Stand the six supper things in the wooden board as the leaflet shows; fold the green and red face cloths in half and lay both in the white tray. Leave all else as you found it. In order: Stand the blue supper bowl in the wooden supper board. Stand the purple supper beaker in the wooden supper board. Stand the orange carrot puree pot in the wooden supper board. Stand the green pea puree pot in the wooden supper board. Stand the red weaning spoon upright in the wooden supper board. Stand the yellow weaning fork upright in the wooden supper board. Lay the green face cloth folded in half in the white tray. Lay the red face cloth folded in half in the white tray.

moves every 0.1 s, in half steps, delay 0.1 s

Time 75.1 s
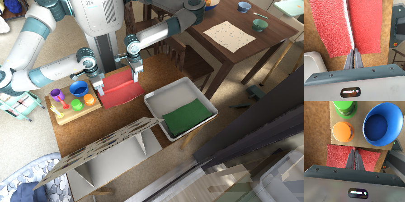C558 R434687376501600500450501587005e354635353 L480687402500600500450500586005e553599442

hold
hold
R498504502500500500490 L501504504500502500490
hold
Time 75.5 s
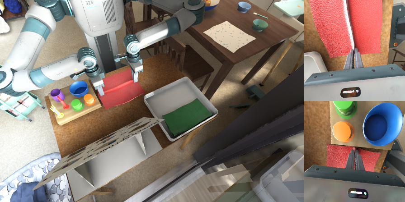C558 R434687376500600499450501587004e354635353 L480687402500600500450500586004e552599442

hold
L501504504500500500500
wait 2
R500476502504496499500 L501476506
R500448502506490497500 L501446506
R500418502505486495500e496436488 L501418506
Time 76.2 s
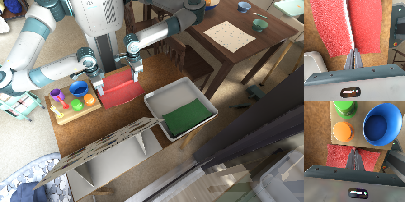C558 R434685376501600500449500586004e354635353 L480686402500600500450500587004e553598442

R501404504503486495500e493416485 L503402504
R501402504501488496500e496404487 L503402504
R500408502502488498500e492412489 L503408504
R500418502502492498500e493428493 L501418504
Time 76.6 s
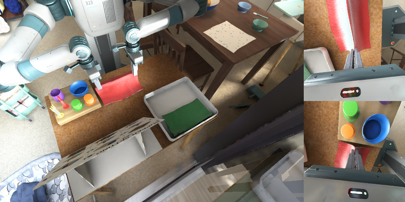C558 R434672376503600502444500583004e353623351 L481672403500600500450500587004e553589444

R500428502502494498500e497438496 L503428504
R513434504e513438494 L513434504
R529436505e532436495 L529438505
R554436505500498500500e556426493 L554438507
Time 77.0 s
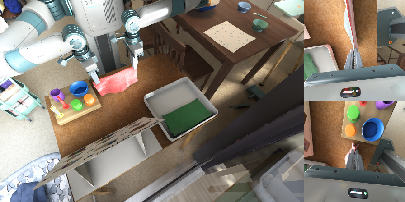C558 R435659376505600503441501580004e352611350 L482658403500600500450500587004e553582447

R574434508e578426493 L574436508
R597438511500500502500e599420496 L597440511
R613444512498504502500e616420501 L615444512
R626456512498506502500e631434507 L626458514
